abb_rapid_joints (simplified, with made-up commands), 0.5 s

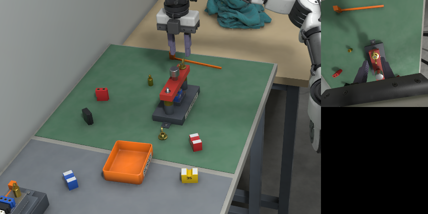R joints 72 112 -77 88 -68 104 -73, 708 -211 151, -1 0 -100, -100 -6 1, 34. Torso joints 543. Base. Camera 167 994 932, 37 -71 -59, -91 -40 -8
MoveAbsJ [72.2,111.7,-76.9,88.2,-67.9,103.5,-72.5], v10, fine, tool0;
g_MoveTo 33.8;
Set_torso [543.2];
Set_base [0.0,0.0,0.0];

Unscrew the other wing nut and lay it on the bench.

MoveAbsJ [73.2,110.0,-77.5,90.9,-69.1,101.4,-71.7], v40, fine, tool0;
Set_base [-0.1,0.0,0.0];
